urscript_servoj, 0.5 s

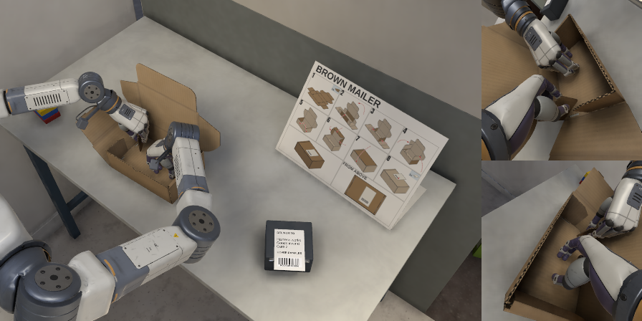R joints 61 8 -75 60 83 -62 -50, 564 60 20, 1 -10 -99, -5 99 -11, 37, tips 15 21 125, 23 72 125, 7 74 125, -10 40 66, -21 39 59. L joints 48 43 -58 84 81 -54 -51, 595 191 48, 19 6 -98, -28 96 1, 0, tips 18 -40 124, 16 -60 126, 7 -45 62, -10 -43 56, -22 -42 50. Torso joints 727. Base. Camera -1 -675 1219, 48 38 -79, 63 -78 0
servoj([1.0602, 0.1376, -1.3141, 1.0483, 1.4505, -1.0862, -0.8730]) # right
rq_move(157) # right
set_thumb([0.015, 0.021, 0.125]) # right
set_index([0.023, 0.072, 0.125]) # right
set_middle([0.007, 0.074, 0.125]) # right
set_ring([-0.010, 0.040, 0.066]) # right
set_little([-0.021, 0.039, 0.059]) # right
servoj([0.8441, 0.7562, -1.0179, 1.4713, 1.4095, -0.9414, -0.8964]) # left
rq_move(255) # left
set_thumb([0.018, -0.040, 0.124]) # left
set_index([0.016, -0.060, 0.126]) # left
set_middle([0.007, -0.045, 0.062]) # left
set_ring([-0.010, -0.043, 0.056]) # left
set_little([-0.022, -0.042, 0.050]) # left
set_torso([0.727])
set_base([0.000, 0.000, 0.0000])

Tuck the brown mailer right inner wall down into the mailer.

servoj([1.0509, 0.1072, -1.3323, 0.9853, 1.4365, -1.0798, -0.8878]) # right
rq_move(113) # right
set_index([0.025, 0.097, 0.125]) # right
set_middle([0.006, 0.081, 0.129]) # right
set_little([-0.021, 0.039, 0.060]) # right
servoj([0.8443, 0.7560, -1.0174, 1.4702, 1.4102, -0.9416, -0.8974]) # left
rq_move(209) # left
set_thumb([0.015, -0.024, 0.124]) # left
set_index([0.015, -0.070, 0.126]) # left
set_middle([0.007, -0.043, 0.073]) # left
set_ring([-0.010, -0.041, 0.064]) # left
set_little([-0.021, -0.040, 0.057]) # left
set_torso([0.726])
set_base([0.000, 0.000, 0.0002])
